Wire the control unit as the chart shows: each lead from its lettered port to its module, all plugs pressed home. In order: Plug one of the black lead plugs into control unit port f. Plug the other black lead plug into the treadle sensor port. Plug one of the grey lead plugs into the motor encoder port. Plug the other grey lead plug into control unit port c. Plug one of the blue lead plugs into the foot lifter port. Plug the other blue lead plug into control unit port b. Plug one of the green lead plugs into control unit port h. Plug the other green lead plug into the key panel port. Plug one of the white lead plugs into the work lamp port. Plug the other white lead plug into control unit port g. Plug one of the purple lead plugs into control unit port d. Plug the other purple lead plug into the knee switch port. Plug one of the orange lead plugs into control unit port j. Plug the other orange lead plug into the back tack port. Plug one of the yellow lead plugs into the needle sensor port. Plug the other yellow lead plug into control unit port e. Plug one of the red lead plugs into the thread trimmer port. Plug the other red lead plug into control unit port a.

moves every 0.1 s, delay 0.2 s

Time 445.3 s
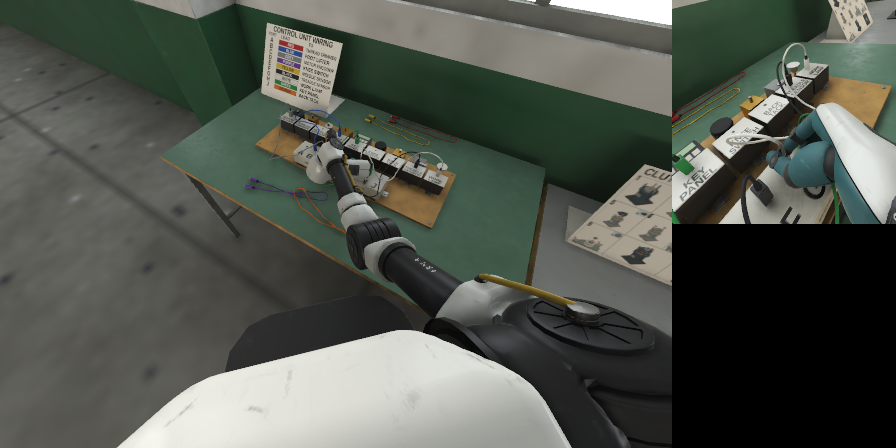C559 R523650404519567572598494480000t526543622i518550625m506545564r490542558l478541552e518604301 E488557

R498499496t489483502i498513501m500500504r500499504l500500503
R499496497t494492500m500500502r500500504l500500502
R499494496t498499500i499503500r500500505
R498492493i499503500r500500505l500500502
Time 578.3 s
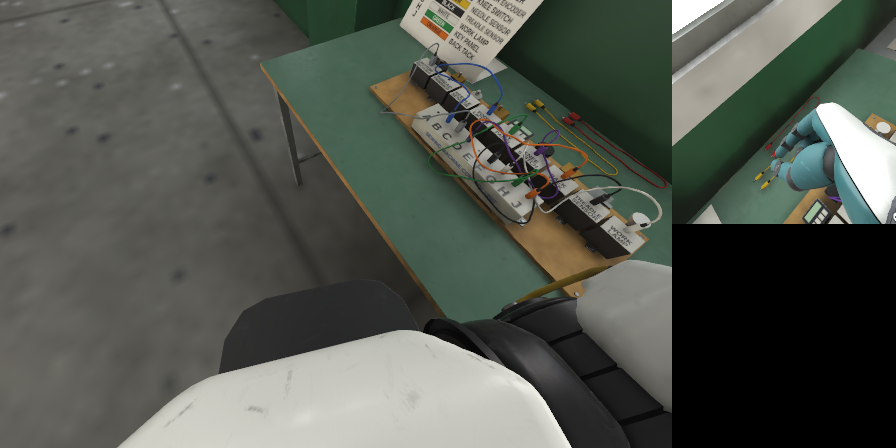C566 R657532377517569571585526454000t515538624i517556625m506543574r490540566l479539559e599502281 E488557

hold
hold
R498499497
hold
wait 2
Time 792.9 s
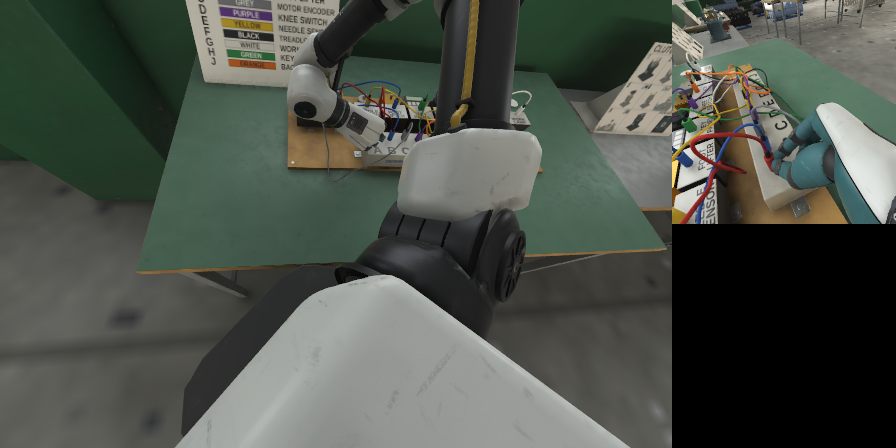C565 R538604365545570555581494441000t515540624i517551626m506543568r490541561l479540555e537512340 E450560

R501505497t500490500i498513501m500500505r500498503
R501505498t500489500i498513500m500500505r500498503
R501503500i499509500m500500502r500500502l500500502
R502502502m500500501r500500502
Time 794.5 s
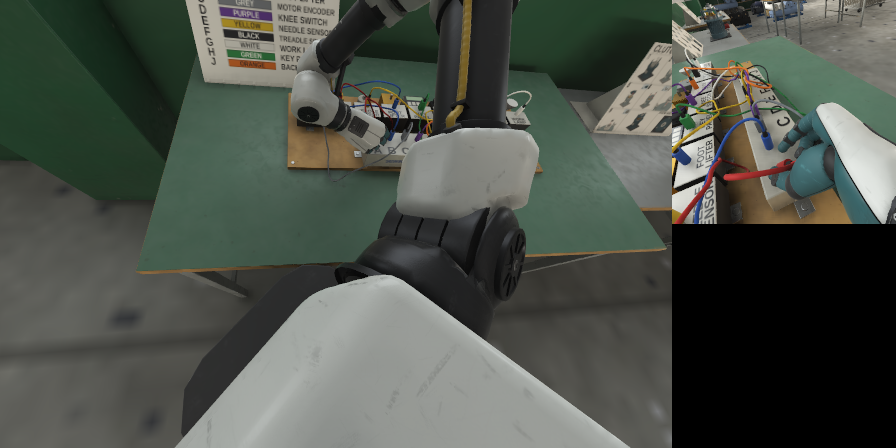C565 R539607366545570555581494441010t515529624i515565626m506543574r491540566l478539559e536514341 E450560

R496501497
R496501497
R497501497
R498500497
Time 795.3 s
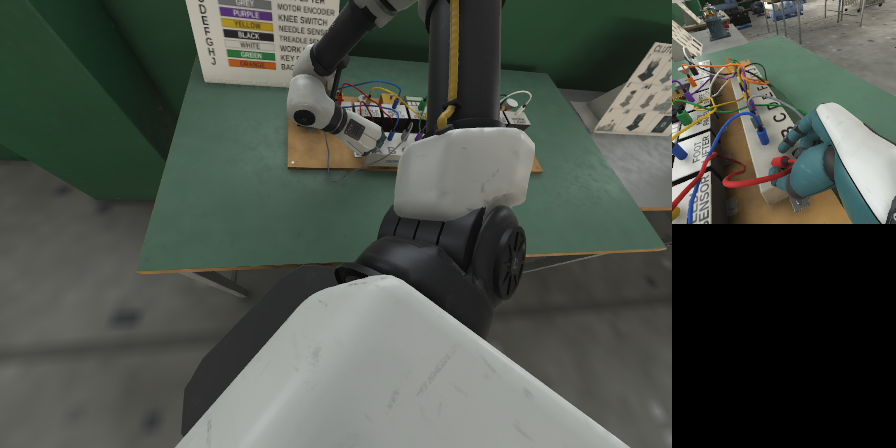C565 R537609365545570555581494441009t515529624i515564626m506543574r491540566l478539559e532514341 E450560

R500500498t500504500i500494500
R499501497
Ri501494500
Rt500504500i501493499
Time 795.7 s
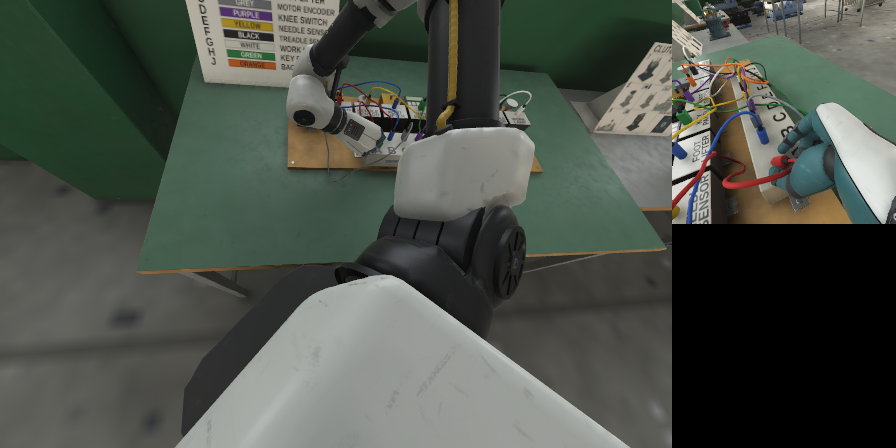C565 R537609365545570555581494441005t515532624i515560626m506543574r491540566l478539559e531514342 E450560

R500498498t500503499i501494498
Rt501508498i502490497m500500497r500501498l501500498
Rt501510497i502489496r500500497
Rm500500497l501501497
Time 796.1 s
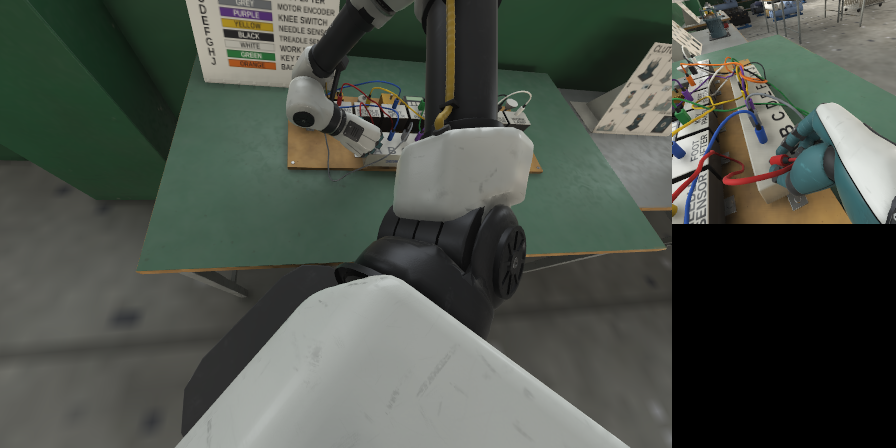C565 R537609365545570555581494441003t515532624i516557626m506543573r491540565l479539559e531514342 E450560

Ri501490497m500500497r500500497
Rm500500497r500500497l500500498
Rm500500497l500500498
Rm500500497r499500497l500500498
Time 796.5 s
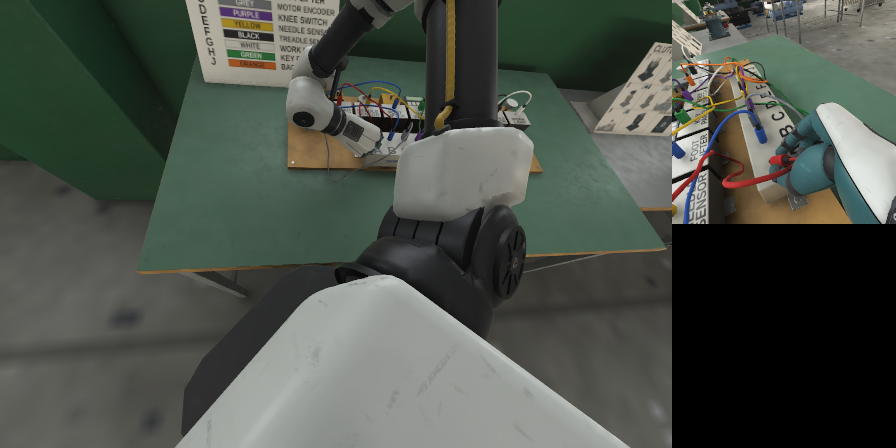C565 R537609365545570555581494441003t515533624i516557626m506544568r491540561l479540555e531514342 E450560

hold
R501498500498501502500m500500497r500501497l500501498
R501496501495503505500
R502496501493504508500m500500497r500501498l500501498
R502496502493505510500
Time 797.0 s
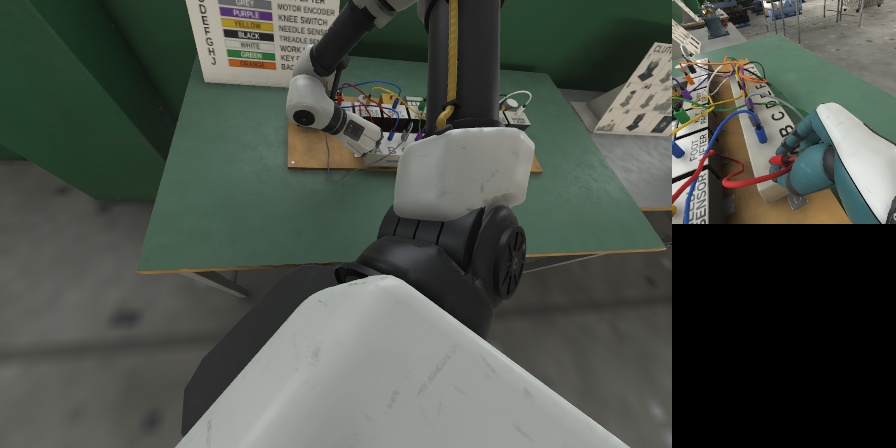C565 R537609365543574551579495439003t515533624i516557626m507544565r490541558l479541553e535514341 E450560

R502496502493505510500
R502495502493505510500m500501499r500501499l500501499
R503496502492505510500
R503496502493505510500
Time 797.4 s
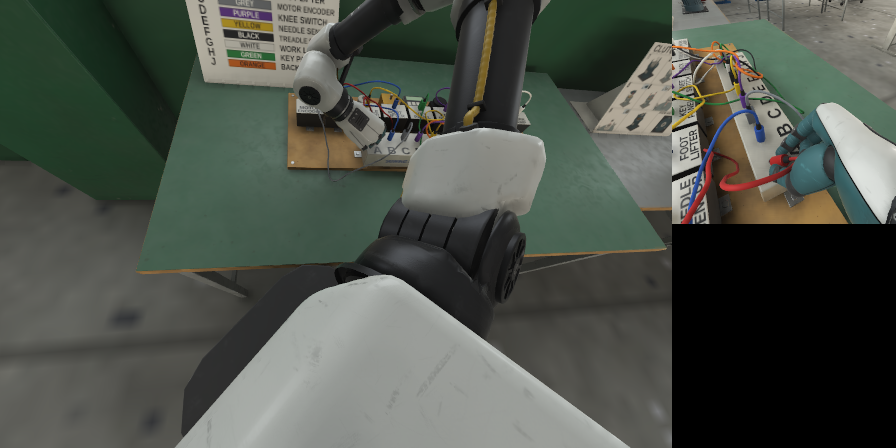C565 R537609366536584541576499435003t515533624i516557626m507544563r490541557l478542551e548516340 E450560

R503496502493505510500r499502499
R503496502494505510500
R504497502494505510500
R504497502494505510500
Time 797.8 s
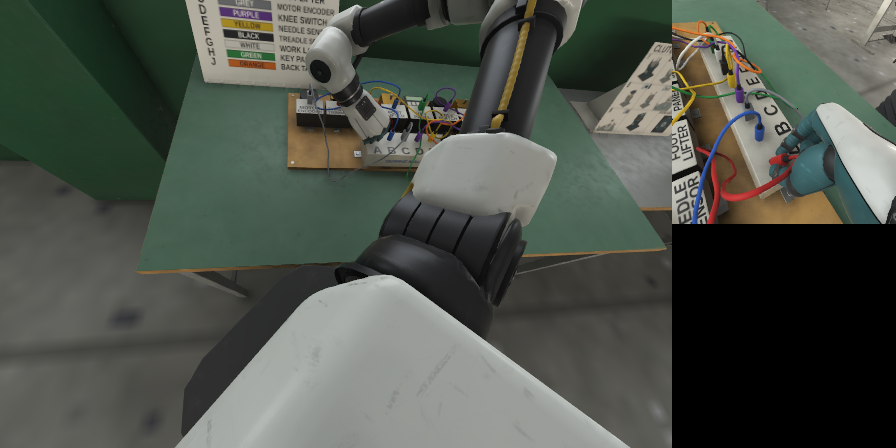C565 R538608367526592530571503430003t515533624i516557626m507545563r490543556l478542551e561522338 E450560

R503497501495504508500
hold
hold
hold
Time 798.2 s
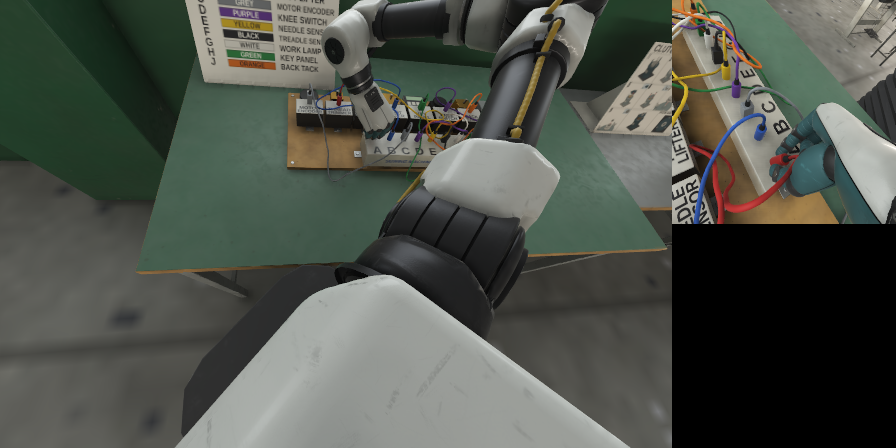C565 R539608367517596522567505426003t515533624i516557626m507545563r490543555l478542551e569529335 E450560

hold
hold
hold
hold
R501499499
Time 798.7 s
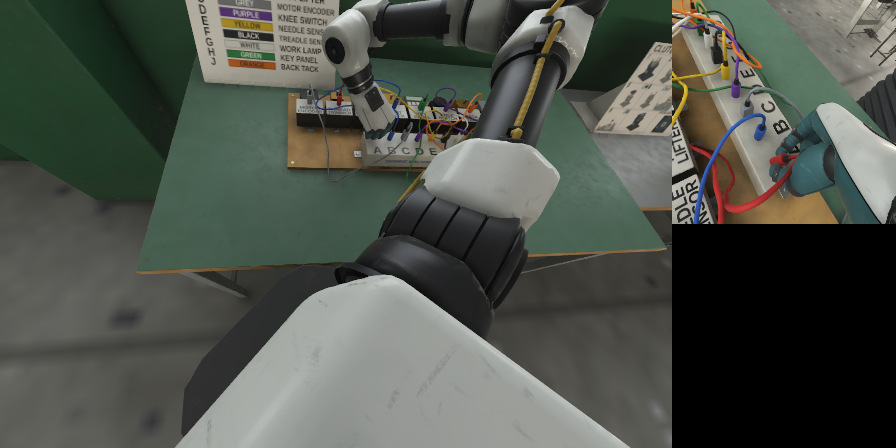C565 R539608367518596523567505426003t515533624i516557626m507545563r490543555l478542551e569529335 E450560

hold
R502499500
hold
R502499500
R502499500
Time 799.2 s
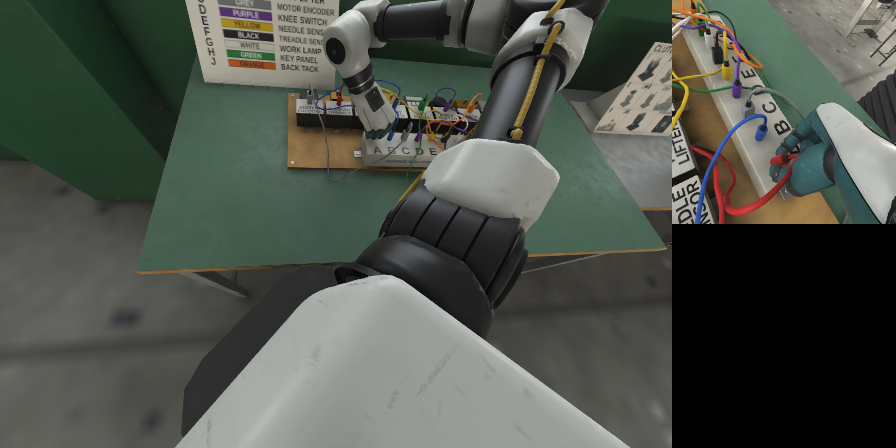C565 R539608368518596523567505426003t515533624i516557626m507545563r490543555l478542551e570530335 E450560

R502499500
R502499500
hold
hold
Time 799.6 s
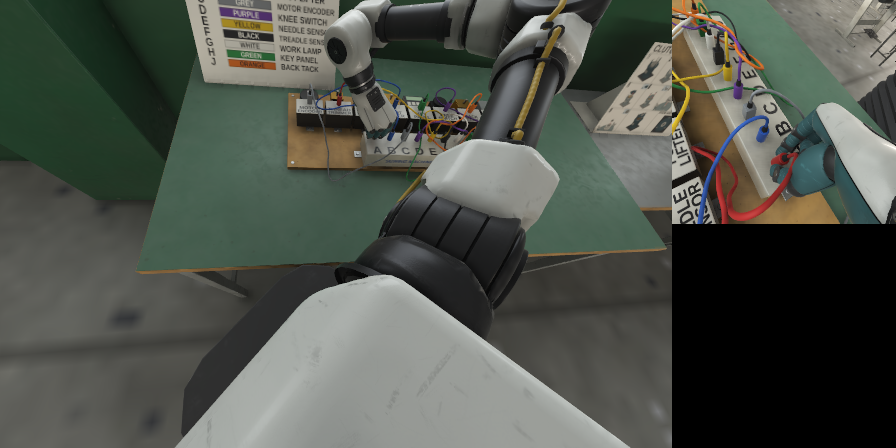C565 R540608368517596523567505426003t514533624i516557626m507545563r490543555l478542551e570531335 E450560

hold
R501500500t502514496i503485494m500500501r500500501l501499501
Rt503520493i504480491
Ri504479491l500499500
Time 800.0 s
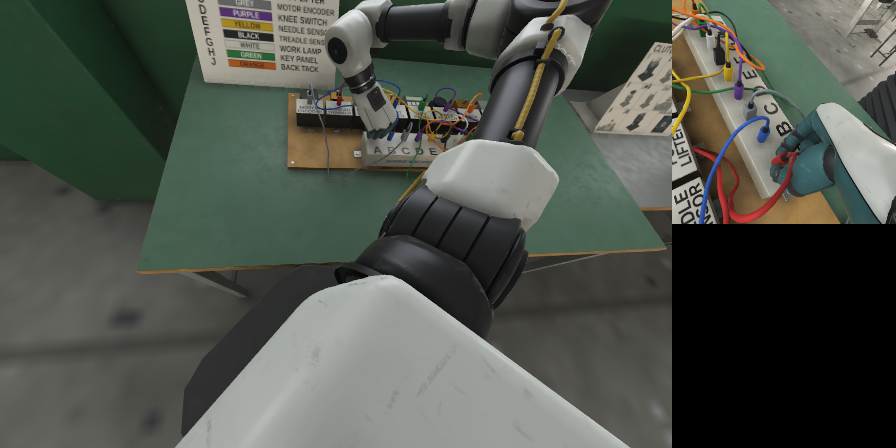C565 R540608368517596523567505426003t514533624i516557626m507545563r490543556l478542551e570531335 E450560

R501499500t503520493m500500499
Rr500500499l500500499
hold
R500499499
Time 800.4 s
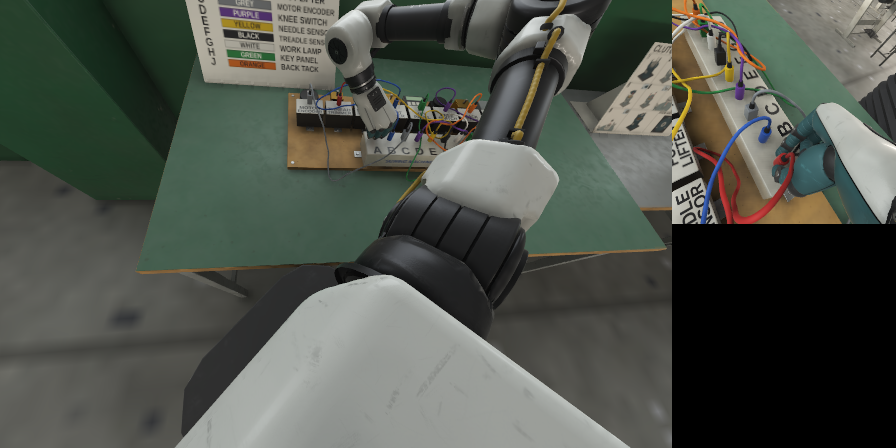C565 R541608368518596523567505426002t512534624i516556625m507545563r490543556l478541551e570531335 E450560

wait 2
R501500499t506528488i505472486
Rt507530488i506471485
Rt507530487i506470484
R500500498
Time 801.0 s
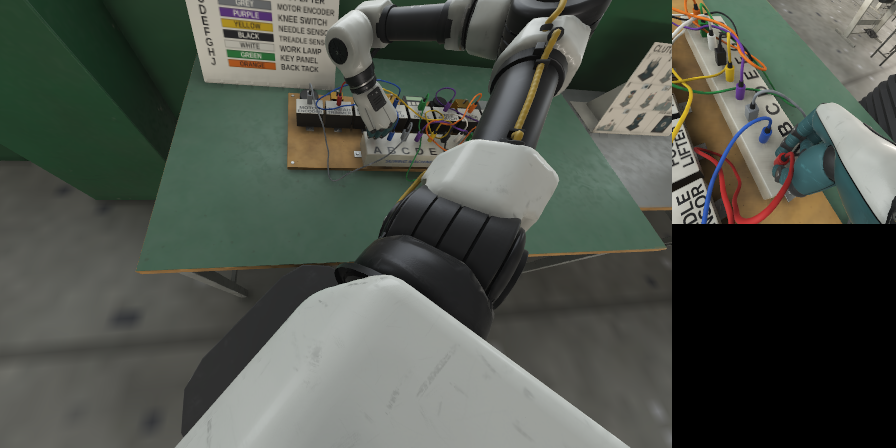C565 R541608369518596523567505426001t511534624i517555625m507545563r490543556l478541551e571531335 E450560

R500501498
hold
R501501498
hold
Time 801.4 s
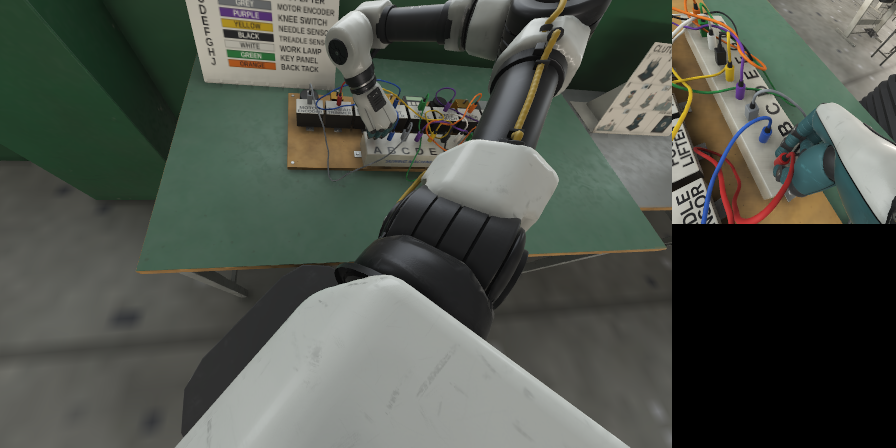C565 R541608369518596523567505426001t510534623i517556625m507545563r490543556l478541551e570531335 E450560

hold
Rt508530487i506470484
R500503498
R500506498
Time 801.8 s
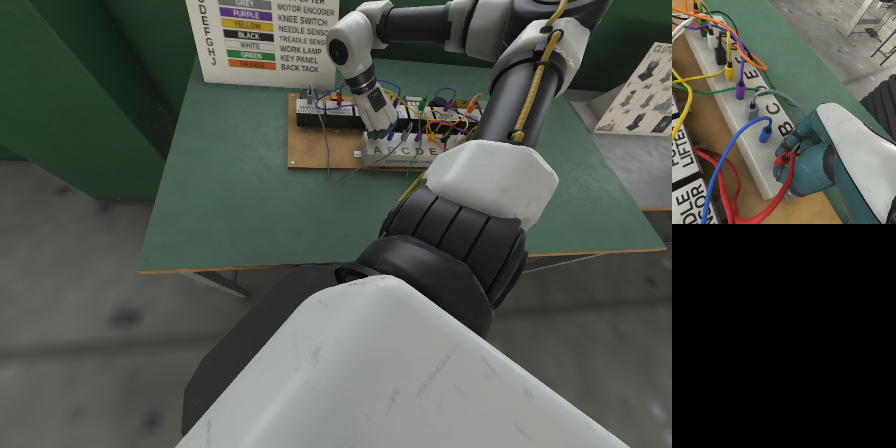C565 R541609369518596523567506426001t510534623i516555625m507545563r490543556l478541551e571532335 E450560

R501508499
R501507499
R501508499
R500506499
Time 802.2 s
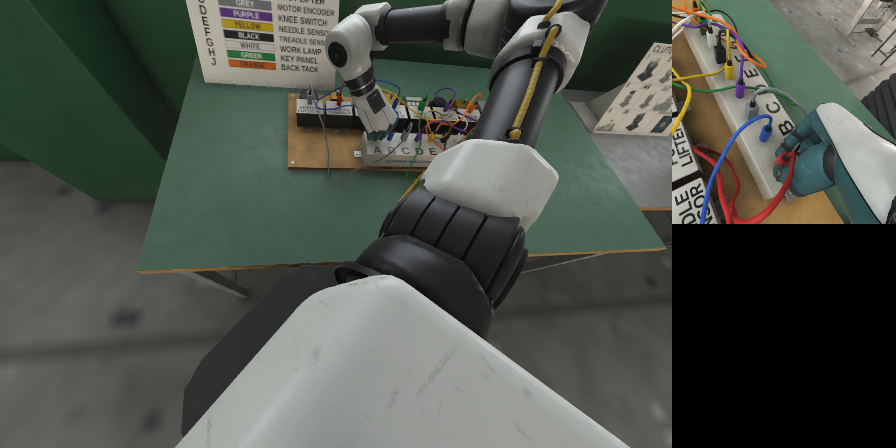C565 R541610369518596523567505426001t511534624i516555625m507545563r490543556l478541551e570531336 E450560

R500507498
R501508498
R501509499
R501509499
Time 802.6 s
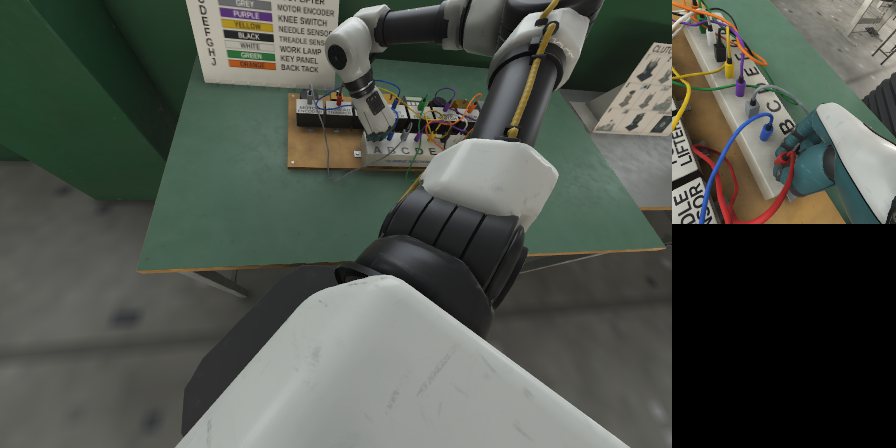C565 R541611369518596523567506426001t511535623i516555625m507545563r490543556l478541551e569530337 E450560

R500510499
hold
hold
R501506499t507529488i506471485
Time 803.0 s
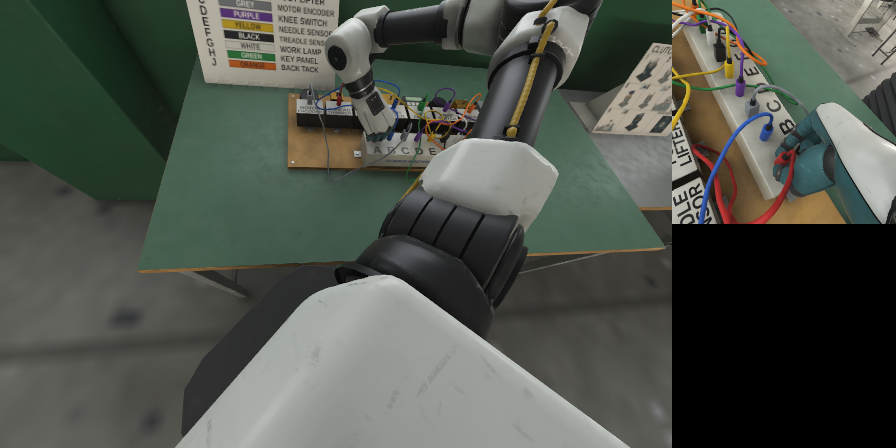C565 R541611369518596523567505426001t511534623i517555625m507545563r490543556l478541551e568530337 E450560

R501503499t506521492i504479490m500500502r500499502l501499501
R500502499t505505498i501497497m500499507r500498506l501499503
R500502499t504493501i499510500m500500507l501498507
R500501499t505492501i499512500m499499509r500499508l500499505
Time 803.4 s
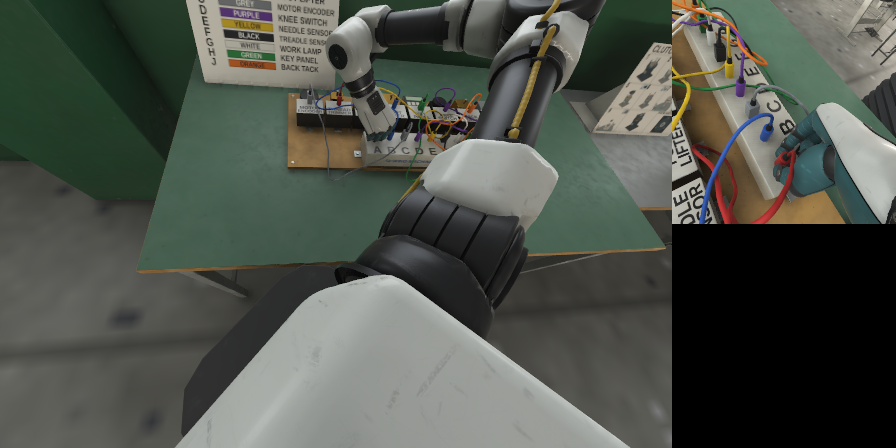C565 R541611369518596523567505426001t511534623i516556625m507544565r490542558l478541552e569531336 E450560

R500498498t504491501i498513501
R498493495501500499500t502492501i498512502r500499503l500500502
R496488492503500498500t501496500i499510501m500500501r500500501
R493484489506500495500t499500500i499503500
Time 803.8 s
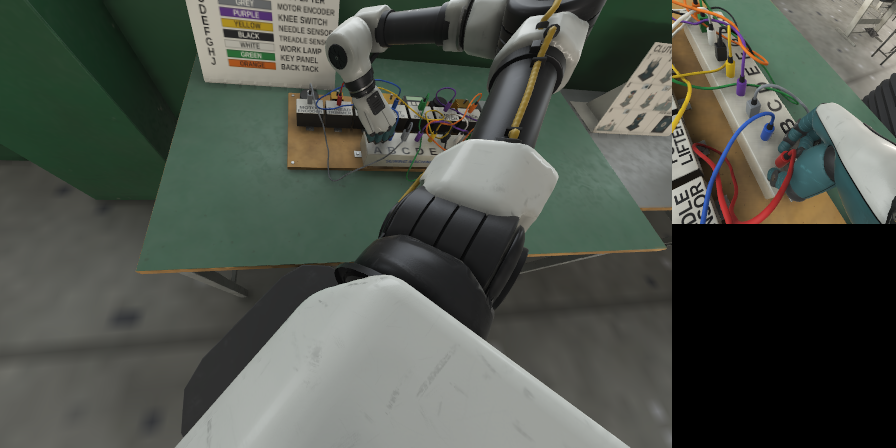C565 R540610368518595524567506426017t516524624i515570625m506543574r490540566l478539558e570531335 E450560

R491483486509500493500t499502500i500497500l501500501
R488480483511500492500
R486479481511500492500i500496500l500500501
R486477480511500491500t500501500l500500501
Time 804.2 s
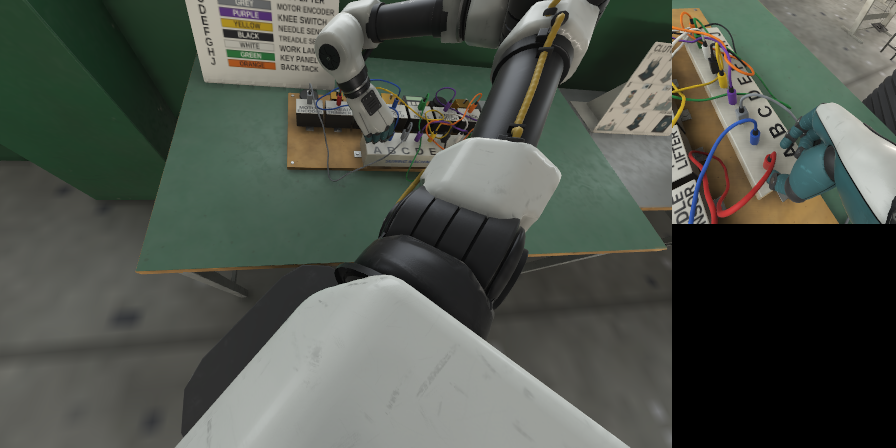C565 R537604364526591534568508427016t515525624i515570626m506543574r490540566l479539559e567525336 E450560

R487477481509500492500
R492484488506500496500i500499500
R497493495502500499500
hold
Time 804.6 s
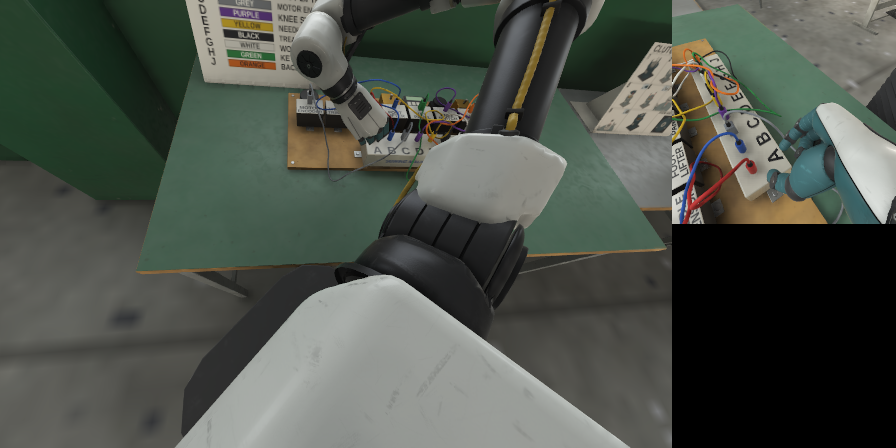C565 R533595358535582545569510428015t515526624i515568625m506543574r490540566l479539560e557512336 E450560

hold
hold
R498488497t500493500i500507500
R496476495
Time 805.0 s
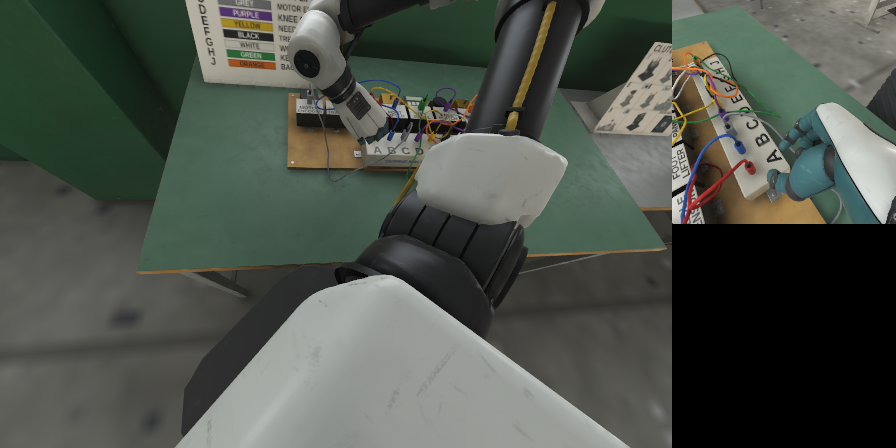C565 R533595358535583545569510428015t515526624i515568626m506543574r490540566l479539560e557512335 E450560

R495465490
R495461484
R495465471
R495473459
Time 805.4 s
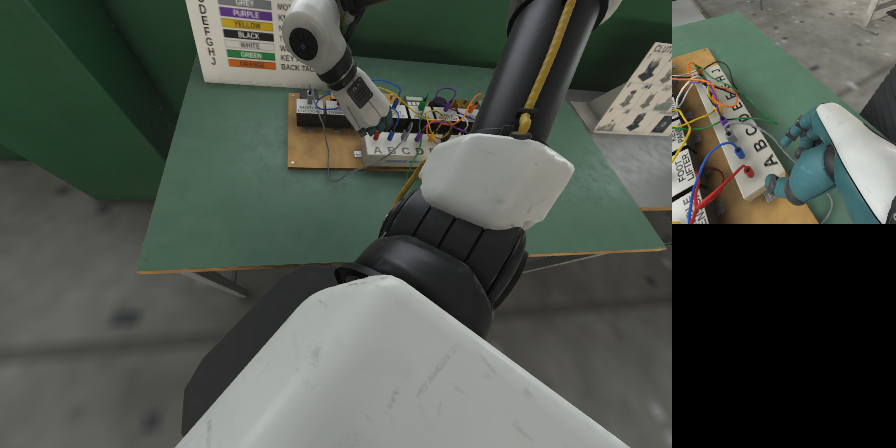C565 R531582353534583545569511428025t515519624i515575626m506543574r490540566l479539560e560508332 E450560

R497476453501501500500
R499476454
R502478459
R504482466499500500500
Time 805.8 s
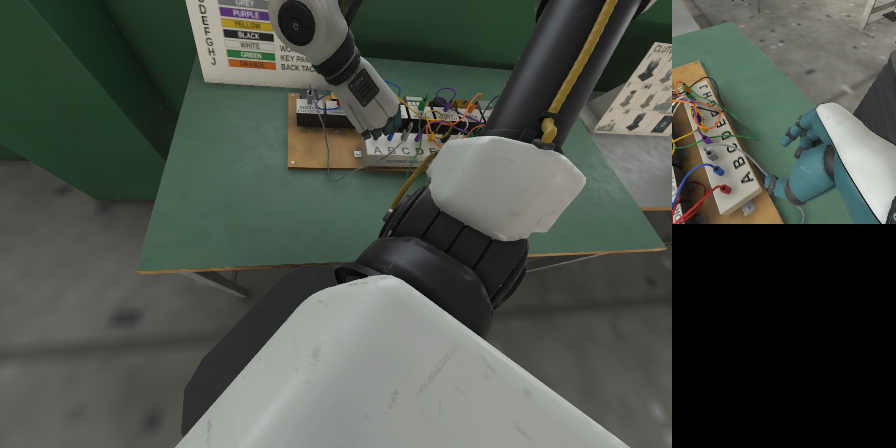C565 R530574338534582545568511428025t515519624i515575626m506543574r490540566l479539560e562502327 E450560

R505487474
R504490480499499500500
R502494488
hold
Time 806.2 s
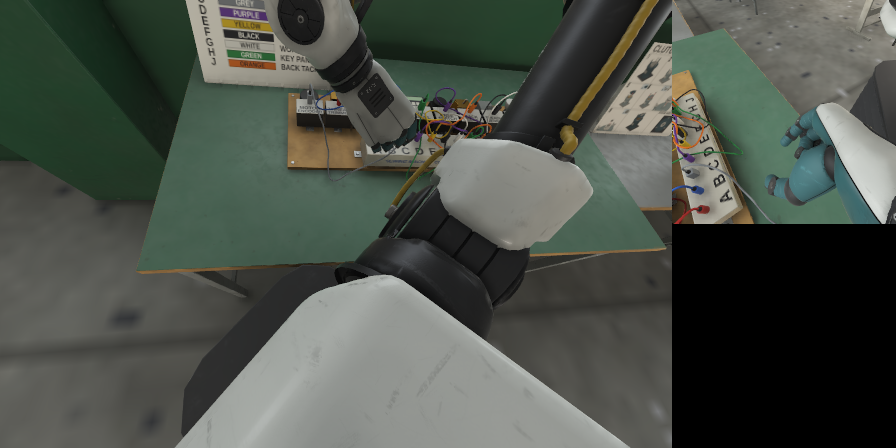C565 R532568327534583545569511428025t515519624i515575626m506543574r490540566l479539560e566499323 E450560

hold
hold
hold
hold
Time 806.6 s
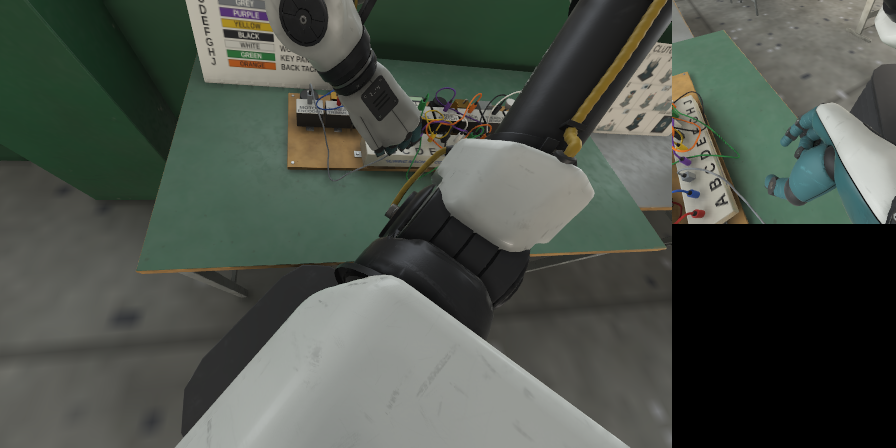C565 R532568326534583545569511428025t515519624i515575626m506543574r490540566l479539560e566499323 E450560

R499499498
hold
hold
R499498498
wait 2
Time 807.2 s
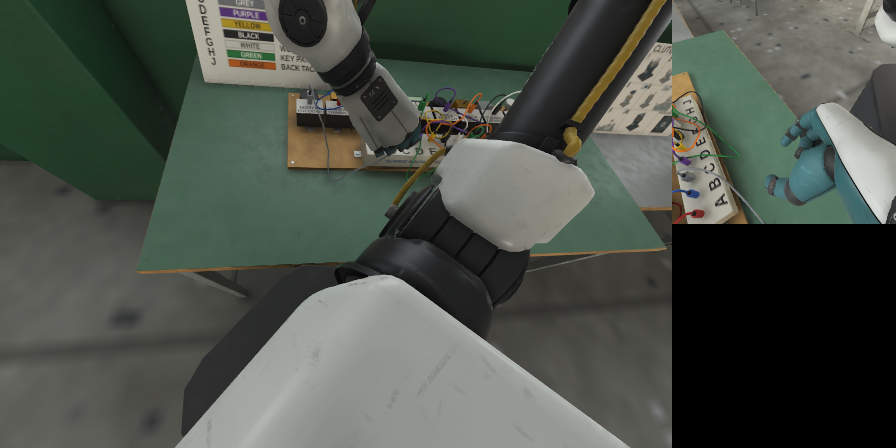C565 R532568326534583545569511428025t515519624i515575626m506543574r490540566l479539560e565499323 E450560

hold
hold
hold
hold
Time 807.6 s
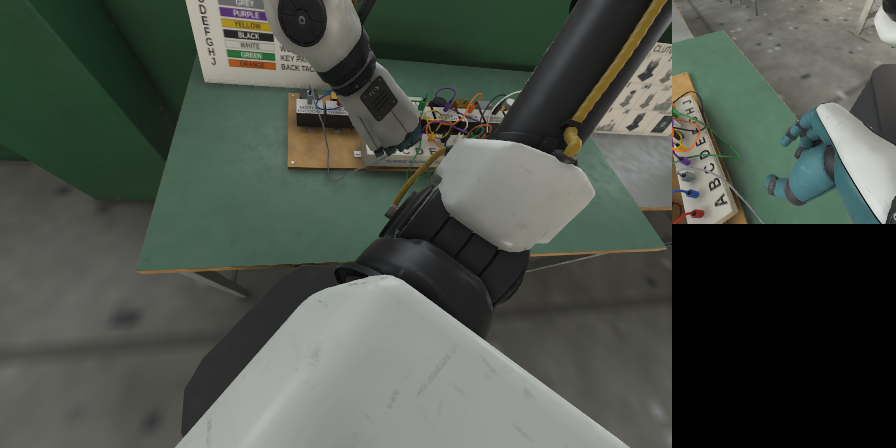C565 R532568326534583545569511428025t515519624i515575626m506543574r490540566l479539560e565498323 E450560

hold
hold
hold
hold
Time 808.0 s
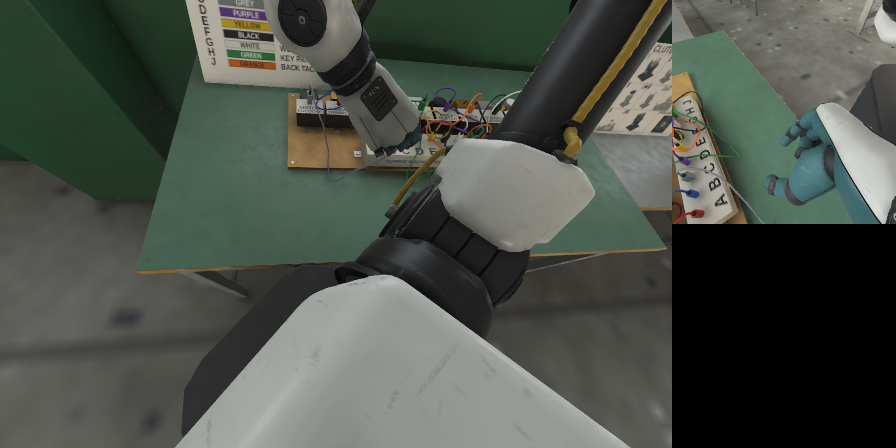C565 R532568326534583545569511428025t515519624i515575626m506543574r490540566l479539560e565498323 E450560

hold
hold
hold
hold
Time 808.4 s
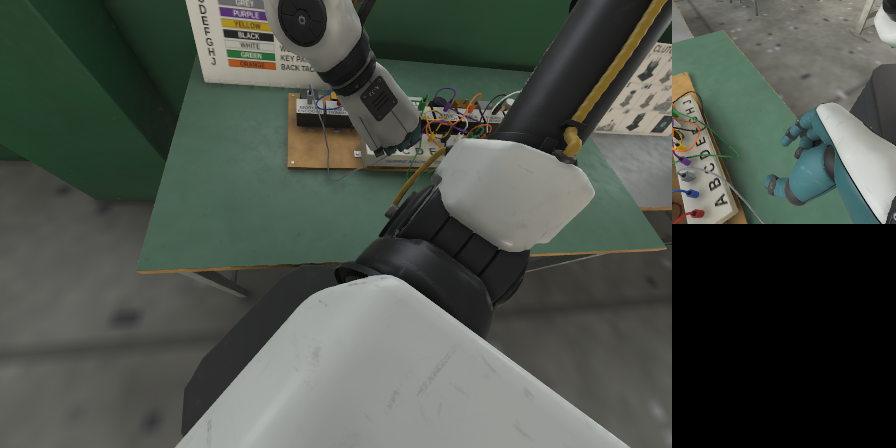C565 R532568326534583545569511428025t515519624i515575626m506543574r490540566l479539560e565498323 E450560

done
